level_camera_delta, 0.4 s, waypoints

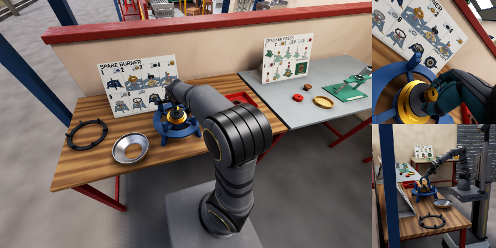R -49 494 507, 0 100 -2, -3 2 100, 38, tips 12 14 104, 18 65 106, 3 65 105. Base. Camera 1456, 0 77 64, 100 0 0

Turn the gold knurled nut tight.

R502497503502415501501t500499500i500501500m500500500 B500500500
